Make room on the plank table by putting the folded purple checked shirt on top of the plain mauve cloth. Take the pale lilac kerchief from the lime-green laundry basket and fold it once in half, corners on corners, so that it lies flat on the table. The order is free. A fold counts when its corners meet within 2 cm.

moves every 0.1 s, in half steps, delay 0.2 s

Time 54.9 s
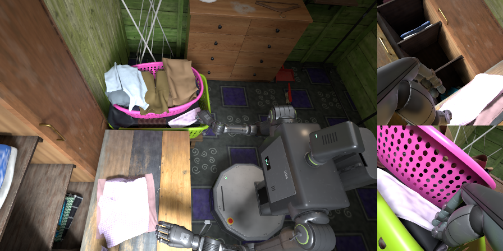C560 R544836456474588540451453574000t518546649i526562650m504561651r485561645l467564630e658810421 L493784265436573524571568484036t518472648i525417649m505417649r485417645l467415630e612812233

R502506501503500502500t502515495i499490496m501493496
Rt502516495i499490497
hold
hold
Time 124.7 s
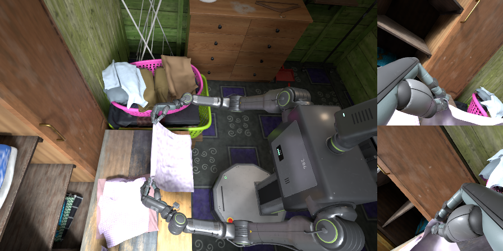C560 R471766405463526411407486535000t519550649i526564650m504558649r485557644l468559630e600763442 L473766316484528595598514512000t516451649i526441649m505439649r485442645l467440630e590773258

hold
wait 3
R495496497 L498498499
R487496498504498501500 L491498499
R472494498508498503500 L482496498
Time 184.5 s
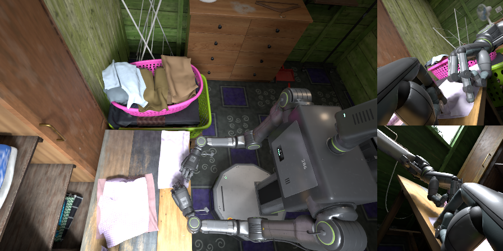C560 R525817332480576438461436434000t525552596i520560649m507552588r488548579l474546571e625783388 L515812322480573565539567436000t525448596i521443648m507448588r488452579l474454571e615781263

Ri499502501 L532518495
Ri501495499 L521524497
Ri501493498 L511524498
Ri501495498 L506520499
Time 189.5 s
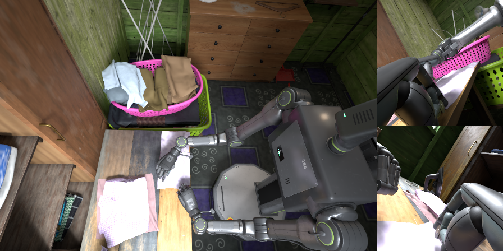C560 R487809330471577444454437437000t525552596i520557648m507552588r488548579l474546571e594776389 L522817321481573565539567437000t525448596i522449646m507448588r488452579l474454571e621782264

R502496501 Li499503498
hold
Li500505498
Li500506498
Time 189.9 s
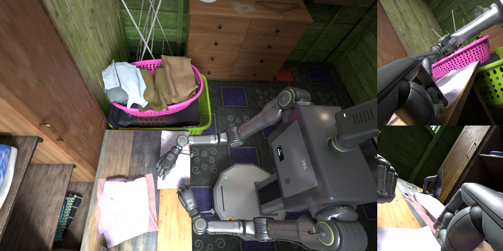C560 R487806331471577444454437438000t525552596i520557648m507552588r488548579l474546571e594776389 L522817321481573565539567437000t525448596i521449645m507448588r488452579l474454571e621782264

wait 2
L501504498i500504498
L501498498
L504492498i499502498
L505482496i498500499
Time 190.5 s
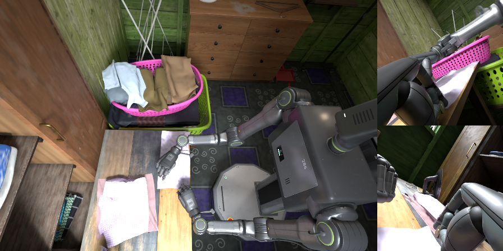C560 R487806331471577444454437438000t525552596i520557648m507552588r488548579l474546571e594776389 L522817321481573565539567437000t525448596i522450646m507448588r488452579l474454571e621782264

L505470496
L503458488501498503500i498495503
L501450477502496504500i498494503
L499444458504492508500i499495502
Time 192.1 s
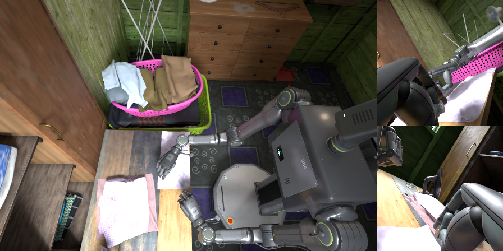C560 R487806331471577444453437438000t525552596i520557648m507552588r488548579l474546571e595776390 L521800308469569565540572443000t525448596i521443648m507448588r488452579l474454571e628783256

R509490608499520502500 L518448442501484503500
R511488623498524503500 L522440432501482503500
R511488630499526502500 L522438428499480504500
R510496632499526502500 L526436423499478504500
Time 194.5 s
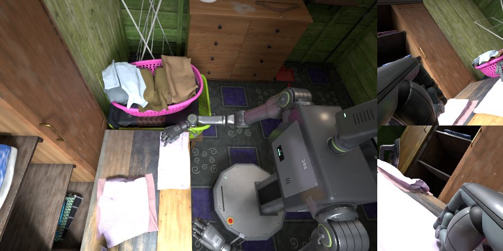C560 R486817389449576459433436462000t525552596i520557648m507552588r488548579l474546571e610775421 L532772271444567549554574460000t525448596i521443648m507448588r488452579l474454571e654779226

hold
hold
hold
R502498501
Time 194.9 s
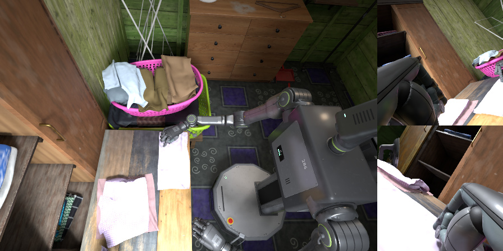C560 R485817389449576460433436462000t525552596i521556648m507552588r488548579l474546571e609775421 L532772271444567549554574460000t525448596i521443648m507448588r488452579l474454571e654779226

R502494501i500501500
R502486501
R503476499i500502501
R506460499i500502501 L503498499
R510446500
R519430503501502503500
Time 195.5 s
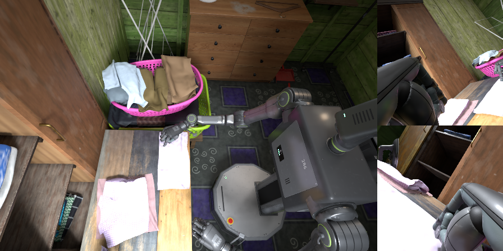C560 R485814389449576460433436462000t525552596i521556648m507552588r488548579l474546571e610775421 L532772271444567549554574460000t525448596i521443648m507448588r488452579l474454571e654779226

R533416508499504504500
R558408515500508507500
R579402522499510509500
R596400529499512512500
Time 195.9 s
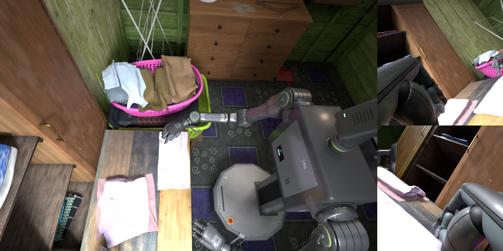C560 R489802390447575461434435463000t525552596i521556648m507552588r488548579l474546571e617775426 L532772271444567549554574460000t525448596i521443648m507448588r488452579l474454571e655779226

R608400530498512513500
R616404532498512513500
R622412530499512512500
R628420531500514510500
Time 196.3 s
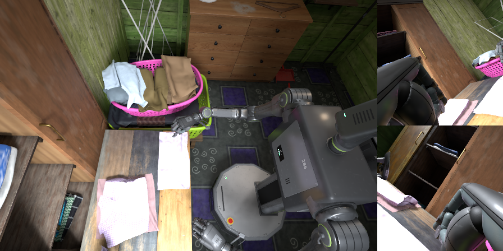C560 R505786396440572465435431468000t525552596i521556648m507552588r488548579l474546571e636773434 L532772271444567549554574460000t525448596i521443648m507448588r488452579l474454571e655779226

R632426529500512510500
R631432528499512509500
R623438525500510507500
R600450520501510506500
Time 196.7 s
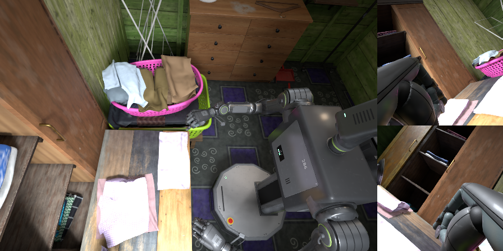C560 R526773401434569470437427473000t525552596i521556648m507552588r488548579l474546571e659765444 L532772271444567549554574460000t525448596i521443648m507448588r488452579l474454571e654779226

R575462514
R543478508501504503500
hold
R507496500499500502500
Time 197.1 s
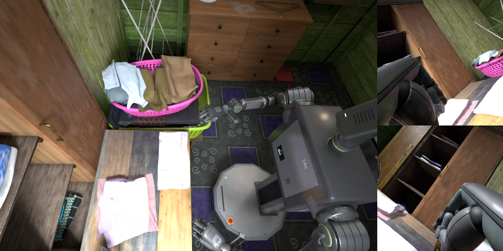C560 R540766405431567473437426475000t525552596i521556648m507552588r488548579l474546571e673756450 L532772271444567549554574460000t525448596i521443648m507448588r488452579l474454571e654779226

hold
hold
hold
hold
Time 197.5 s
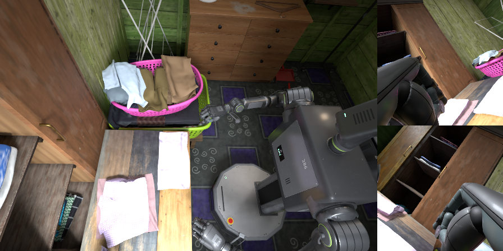C560 R541766405431567473438426475000t525552596i521556648m507552588r488548579l474546571e674756450 L532772271444567549554574460000t525448596i521443648m507448588r488452579l474454571e654779226

Rt499501502i499504501m500500501
Rt499500518i498520505m499501512r500499506l500500501
Rt496481543i500544505m498515539r499502530l501497517
Rt494448548i502555500m498548555r497534559l498512546
Rt494438529i502543496m498562544r496566555l493550554
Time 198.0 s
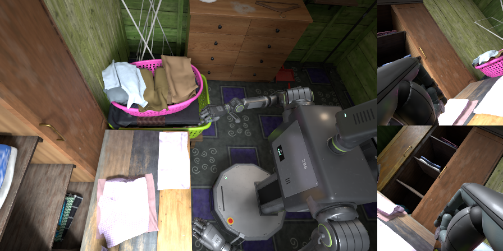C560 R541766405431567473438426475000t524550619i519579653m506554607r488546591l474544576e674756450 L532772271444567549554574460000t525448596i521443648m507448588r488452579l474454571e654779226

Rt498461507i505522496m500547517r499565529l492573531
Rt499483498i504510498r500537505l495559503
Rt500493498m500513499r500518499l500524494
Rr500510499l501510495
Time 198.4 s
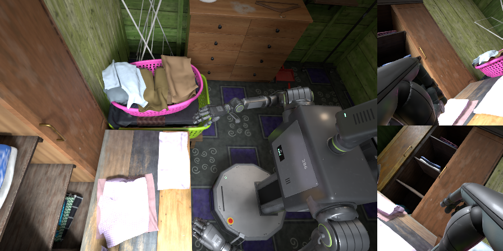C560 R541766405431567473438426475109t518491648i525622649m505615649r485615646l466613627e674756450 L532772271444567549554574460000t525448596i521443648m507448588r488452579l474454571e654779226

Lt500499502i499497501
Rm500502500 Lt500499514i499482504m500500511r500501504l500500501
Lt497516541i500462505m498492534r499502524l501503515
Lt494549549i503446501m497460554r497473556l499491543
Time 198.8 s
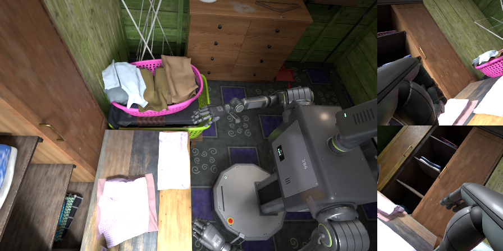C560 R541766405431567473438426475114t518487647i525623649m505624649r485625645l467623622e674756450 L532772271444567549554574460000t525447601i520438650m507449592r488452580l474454571e654779226

Lt494560532i504450496m497437544r497441559l493454555
Lt497545508i504469495m499446521r498431534l492428534
Lt499521498i503485496m501472503r500451507l496443507
Lt500508498m501485500r500479499l500473494
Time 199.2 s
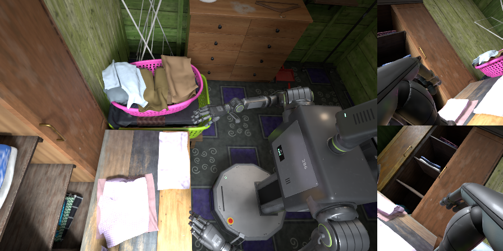C560 R541766405431567473438426475114t518487647i525623649m505625649r485625645l467623622e674756450 L532772271444567549554574460100t518505648i523384651m504390649r485399647l468410631e654779226

Lr500491499l501489495
Ll499492496
Lt500501500l499494497
hold
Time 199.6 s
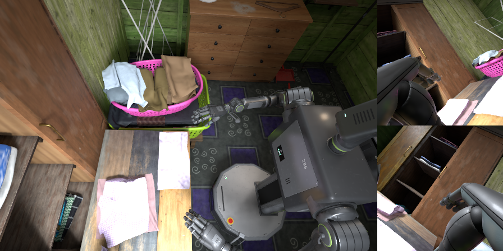C560 R541766405431567473438426475114t518487647i525623649m505625649r485625645l467623622e674756450 L532772271444567549554574460114t518512647i525381650m505376649r485376645l467380624e654779226

hold
hold
hold
hold
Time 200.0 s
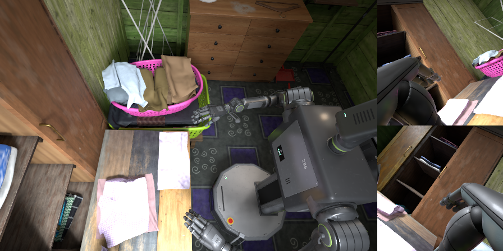C560 R541766405431567473438426475114t518487647i525623649m505625649r485625645l467623622e674756450 L532772271444567549554574460114t518513647i525381650m505375649r485375645l467377622e654779226

hold
hold
hold
hold
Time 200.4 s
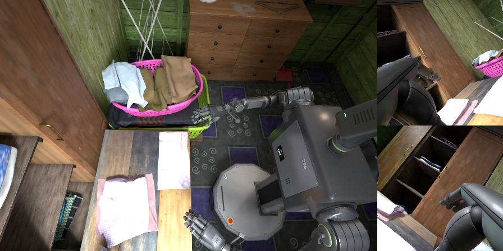C560 R541766405431567473438426475114t518487647i525623649m505625649r485625645l467623622e674756450 L532772271444567549554574460114t518513647i525381650m505375649r485375645l467377622e654779226

hold
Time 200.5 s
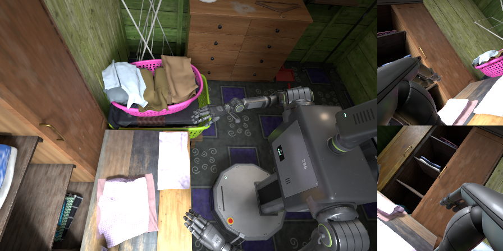C560 R541766405431567473438426475114t518487647i525623649m505625649r485625645l467623622e674756450 L532772271444567549554574460114t518513647i525381650m505375649r485375645l467377622e654779226

hold
hold
hold
hold
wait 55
done
